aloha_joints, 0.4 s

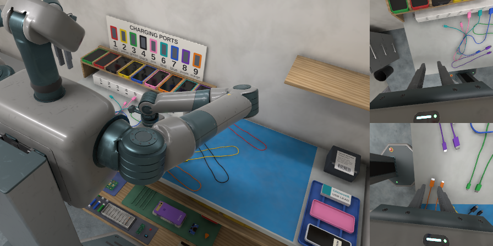R joints 83 20 -110 126 71 -76 28, 401 -39 906, 0 0 -100, 99 -14 0, 40. L joints 102 76 -99 110 94 -92 34, 503 489 1098, -1 0 -100, -1 -100 0, 40. Torso joints 806. Base. Camera -280 -501 1839, 66 31 -68, 47 -88 6
[1.783, 1.327, -1.722, 1.926, 1.634, -1.610, 0.591, 0.31, 1.443, 0.346, -1.925, 2.199, 1.232, -1.329, 0.486, 0.31, 0.806, 0.000, 0.000, 0.000]

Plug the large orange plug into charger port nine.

[1.784, 1.327, -1.722, 1.926, 1.635, -1.610, 0.591, 0.31, 1.420, 0.345, -1.933, 2.180, 1.211, -1.325, 0.510, 0.24, 0.806, 0.000, 0.000, 0.000]
